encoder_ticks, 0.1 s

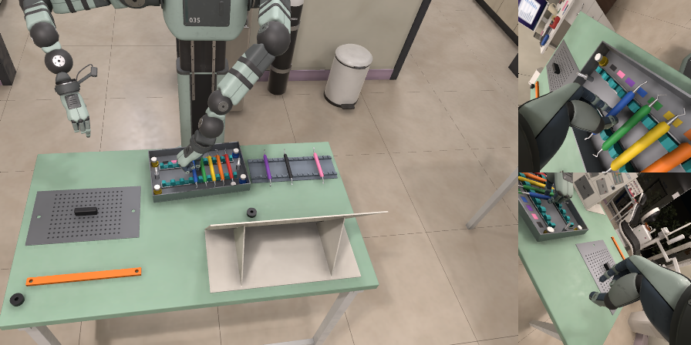R joints 158 102 25 120 60 11 -90, 414 -369 141, 0 0 -100, 94 33 0, 13, tips 12 21 104, 12 58 106, 5 37 62, -8 33 55. L joints 97 -5 44 70 22 -20 -84, 489 -65 33, -3 24 -97, -10 96 24, 2, tips 13 -28 105, 13 -48 106, 5 -37 54, -8 -35 49. Torso joints 833. Base. Camera 1339 -84 1048, -62 17 -77, 14 98 11
3841,3212,2337,3416,2732,2168,1021,13,12,21,104,12,58,106,5,37,62,-8,33,55,3152,1985,2552,2849,2302,1816,1096,2,13,-28,105,13,-48,106,5,-37,54,-8,-35,49,833,0,0,2048

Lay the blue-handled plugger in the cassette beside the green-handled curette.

3841,3212,2337,3416,2732,2168,1021,13,12,21,104,13,58,106,5,37,63,-8,34,55,3143,1984,2548,2839,2297,1813,1093,0,14,-37,102,15,-40,103,5,-37,55,-8,-35,49,833,0,0,2048
